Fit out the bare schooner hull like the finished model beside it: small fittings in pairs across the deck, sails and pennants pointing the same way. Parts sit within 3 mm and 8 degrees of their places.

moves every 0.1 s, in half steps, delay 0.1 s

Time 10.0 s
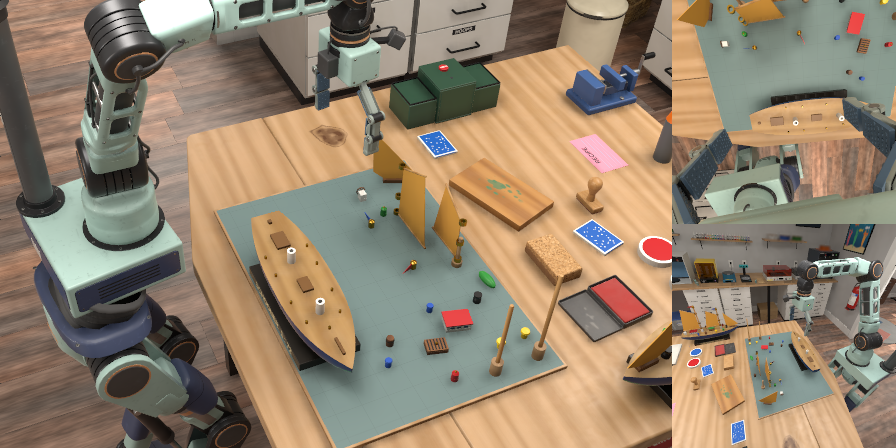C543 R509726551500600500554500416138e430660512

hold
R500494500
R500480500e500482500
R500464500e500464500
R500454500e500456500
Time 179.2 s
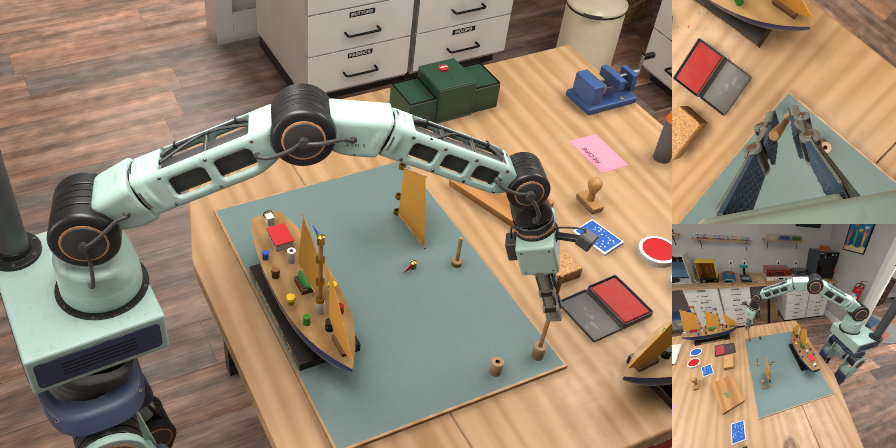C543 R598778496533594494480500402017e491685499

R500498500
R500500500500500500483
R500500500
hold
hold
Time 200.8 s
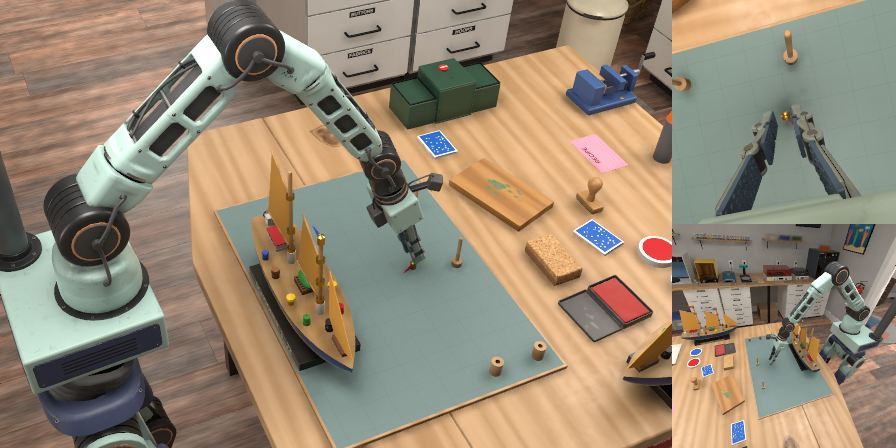C543 R544798550531594515543500410022e471664520

R500518500
R500534500500498500500
R501538501
R501528499500498500500
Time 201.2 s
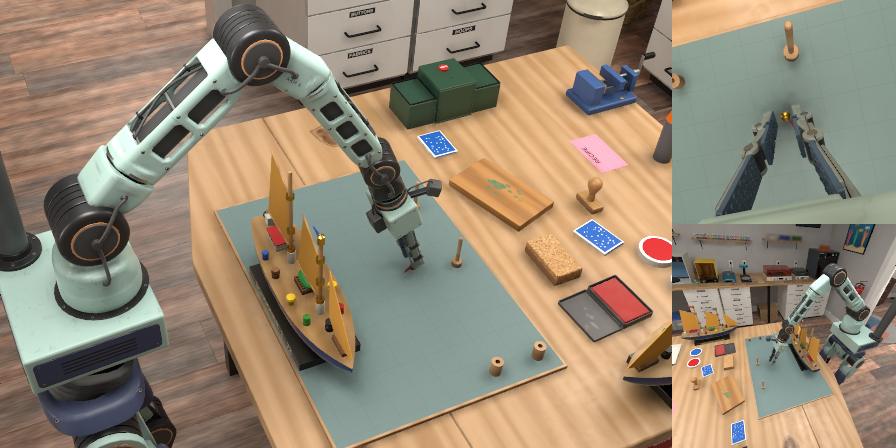C543 R544803550530594515544500410022e473666520

R501516499
hold
R499500501
R499498501500500500478
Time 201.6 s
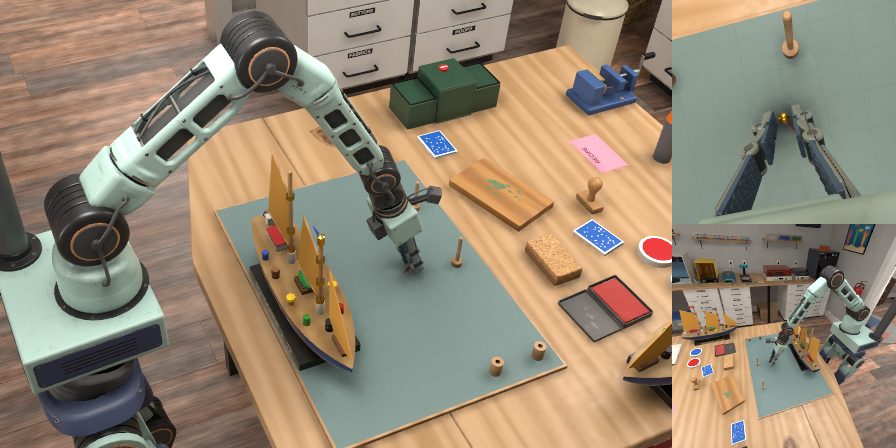C543 R545806550530594515545500411022e475669520

hold
hold
hold
hold
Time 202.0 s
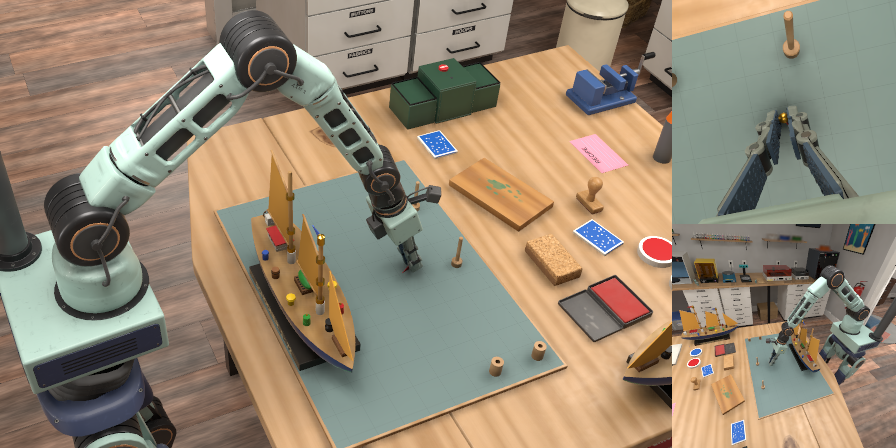C543 R544806550530594515545500411012e475669520

hold
hold
hold
R499480499500502500500
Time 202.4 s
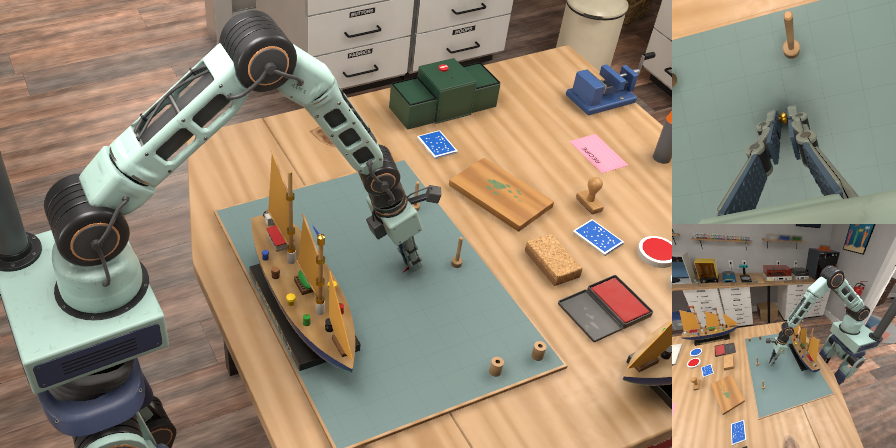C543 R544806550530594515545500411012e475669520

R492454497500506500500
R475428494500524500500
R459414490500542500500
R445408487497554500500
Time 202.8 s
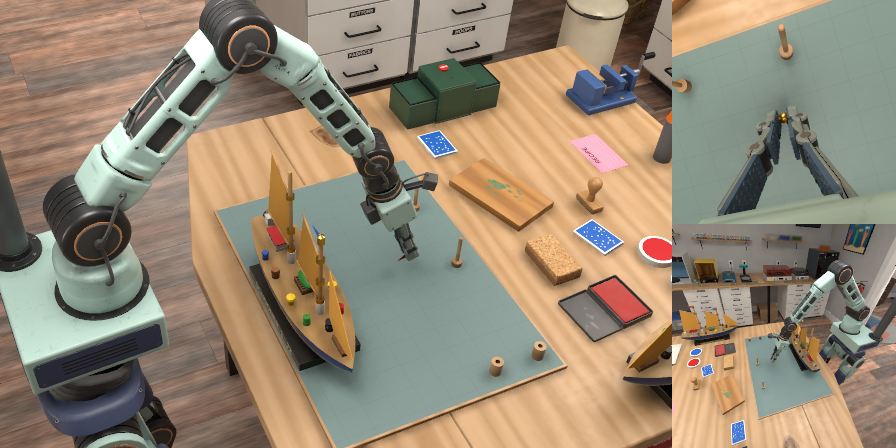C543 R541794549532594512533501406012e468662522

R437410484499562501500
R434412484499568501500
R434414484499568501500
R434414484497566500500
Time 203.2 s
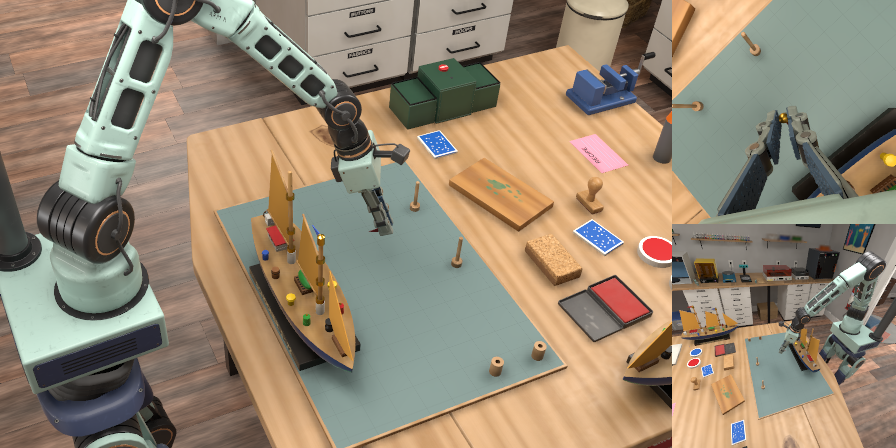C543 R527774546534594497488501401012e442651532

R434414484497566500500
R437412484497568503500
R435412482497568503500
R434414484497566500500e439492498
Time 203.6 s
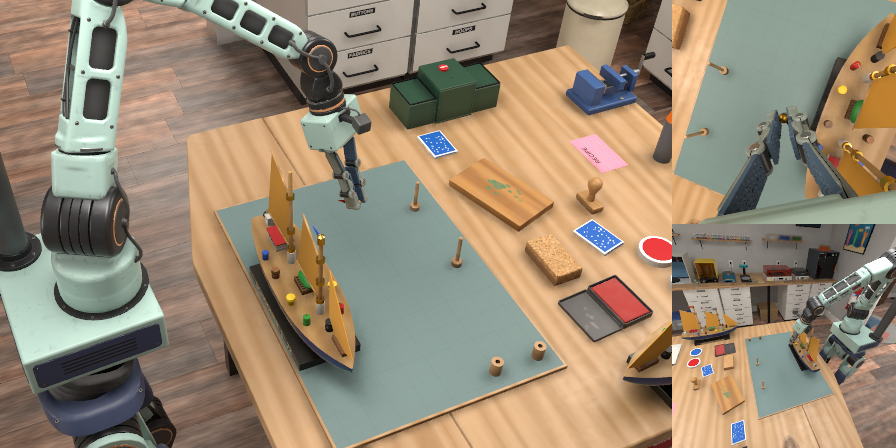C543 R513755543527594481442500419012e422646534

R434412484497566500500e446494497
R432412485499568501500e456496492
R434412484499568501500
R438420485497564503500
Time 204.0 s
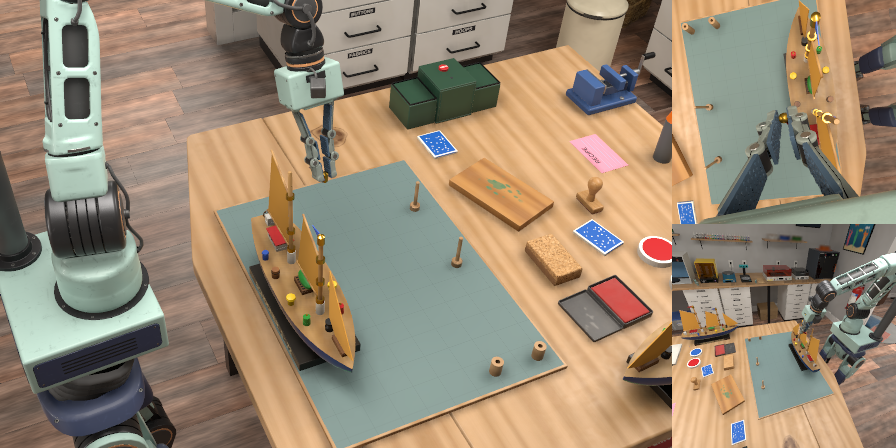C543 R498736540515594471410501457012e409644531

R442432487497558503500
R453462490499546501500
R468492493499530501500
R484510496499516501500
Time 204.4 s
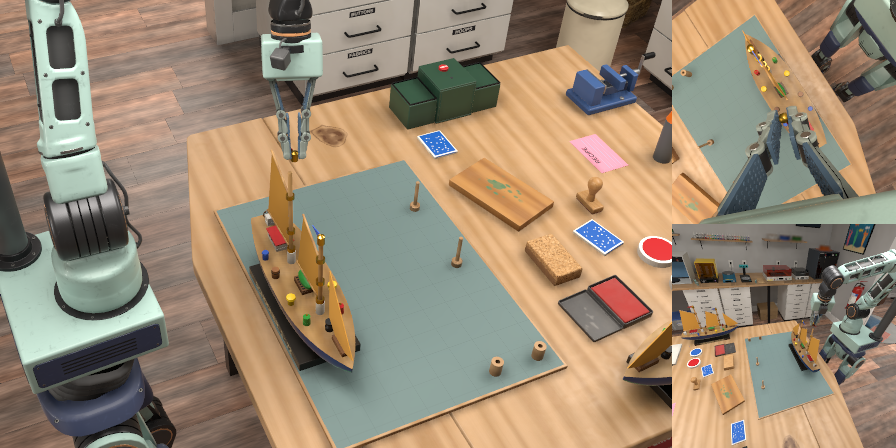C543 R486725537502594467400500493012e404643529

R496518499
R500512500
R500504500
R500500500500500500500
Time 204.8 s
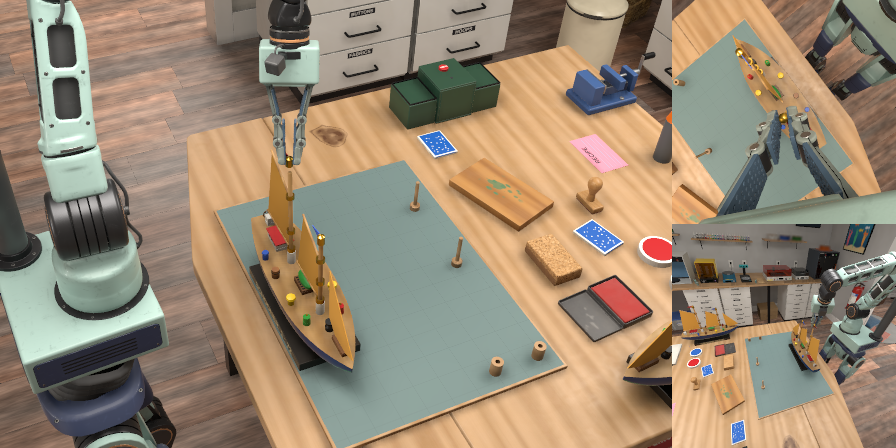C543 R485727537500594466400499498012e403644531

hold
R501502501
R499512501500498497500
R499520501500496494500
R499522501500498494500
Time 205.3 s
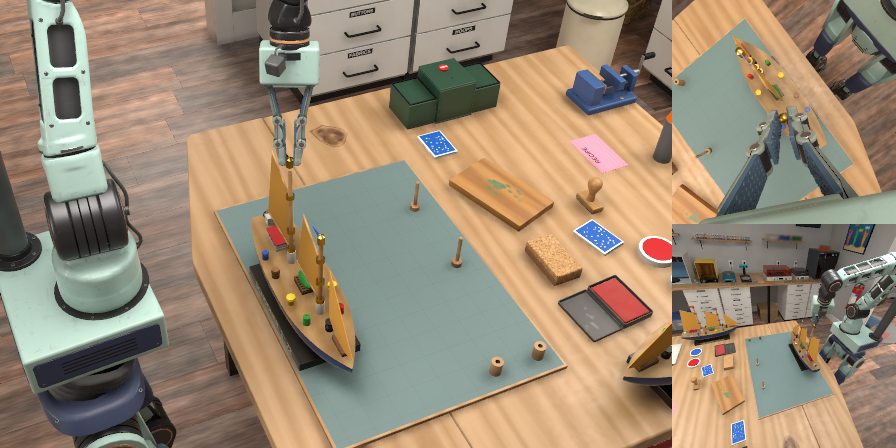C543 R485728537501594466400500497012e403644532

R500520500
R501518499
R500524497
hold
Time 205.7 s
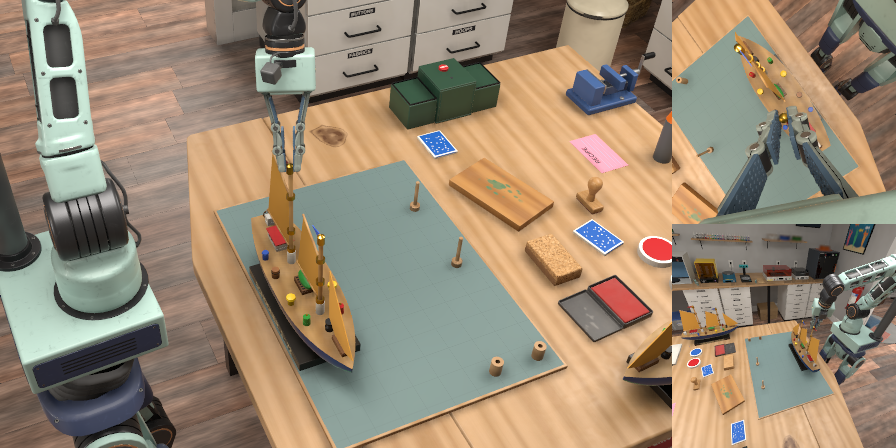C543 R485731537504594466400503496012e402645532

hold
hold
R499504499
R497484500
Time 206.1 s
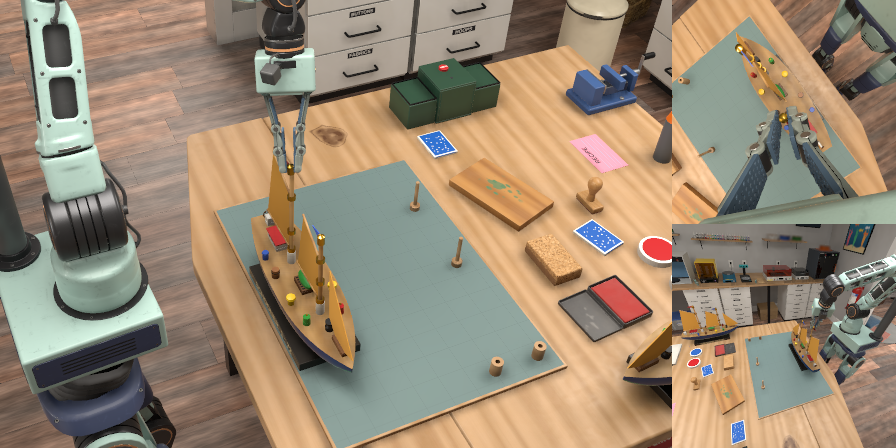C543 R485731537505594466400504496011e401645532

R500468500
R500462503
R500484503
R500508503
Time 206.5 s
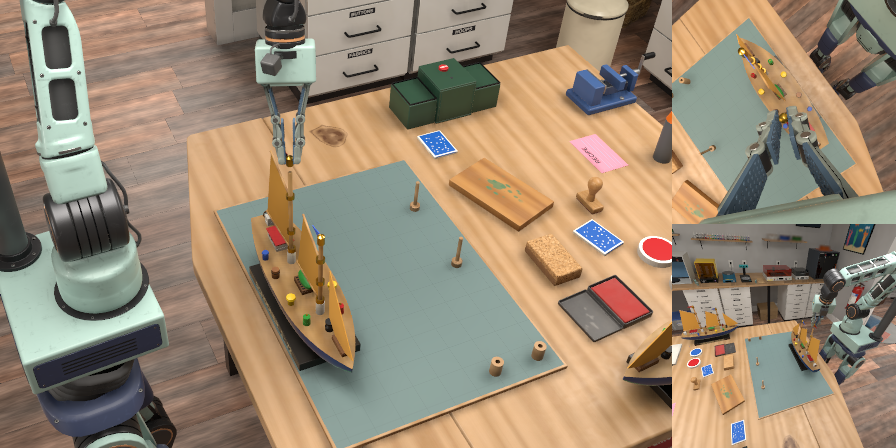C543 R485726537504594467400503496011e401644530

hold
hold
hold
R501512499501498507500
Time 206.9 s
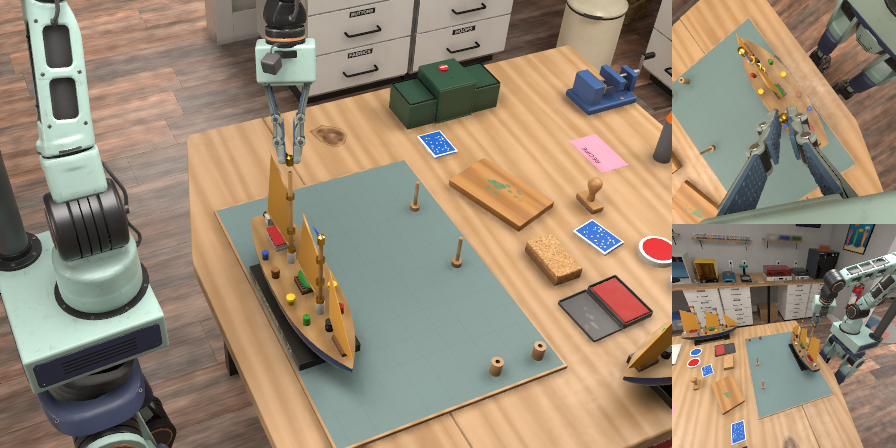C543 R485727537503594466400502496011e401644531

R501524499501496513500
R503526500501498510500
R500522500
R500518497
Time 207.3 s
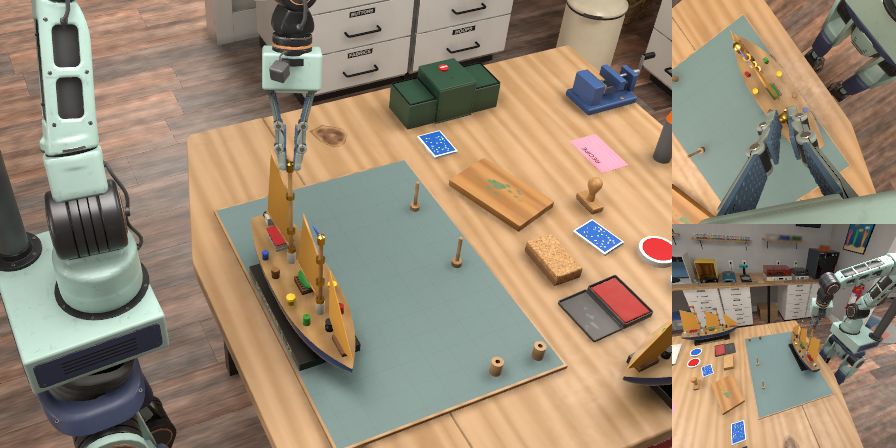C543 R486731537498594467400496495011e405645533

R500516497
R501510499
hold
hold
